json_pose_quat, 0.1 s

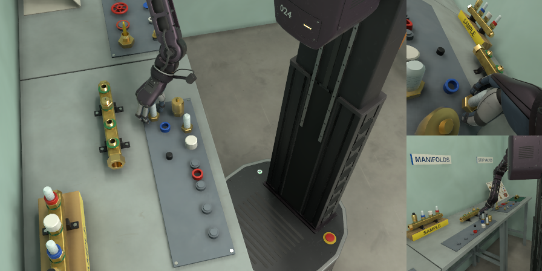R 327 -277 22, 0 0 -100, 100 8 0, 40, tips 12 13 105, 20 66 105, 5 65 105, -8 34 55, -18 33 50. Base. Camera 786 499 1123, -38 -46 -80, -77 63 0
{"arm": {"position": [0.327, -0.277, 0.022], "rotation": [0.000, -0.680, -0.733, 0.001], "gripper": 0.040, "thumb": [0.012, 0.013, 0.105], "index": [0.020, 0.066, 0.105], "middle": [0.005, 0.065, 0.105], "ring": [-0.008, 0.034, 0.055], "little": [-0.018, 0.033, 0.050]}, "base": [0.000, 0.000, 0.000]}

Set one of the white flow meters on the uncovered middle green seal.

{"arm": {"position": [0.327, -0.277, 0.020], "index": [0.021, 0.066, 0.105], "little": [-0.018, 0.033, 0.049]}}
